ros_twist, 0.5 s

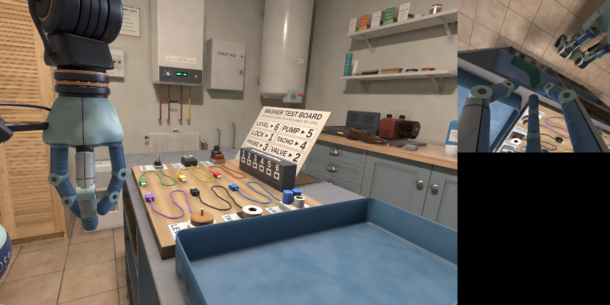R 252 -333 961, 0 0 -100, 1 100 0, 24, tips 0 -34 147, 11 6 147, -11 6 147. Base. Camera 278 -703 1116, 42 88 -21, 90 -42 5

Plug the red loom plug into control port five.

twist: {linear: {x: 0.109, y: 0.123, z: -0.028}, angular: {x: -0.20, y: -0.05, z: -0.55}}
gripper: {position: 0.023}
thumb: {thumb_x: 0.000, thumb_y: 0.000, thumb_z: 0.000}
index: {index_x: 0.000, index_y: 0.000, index_z: 0.000}
middle: {middle_x: 0.000, middle_y: 0.000, middle_z: 0.000}
cmd_vel: {linear: {x: 0.000, y: 0.000}, angular: {z: 0.000}}
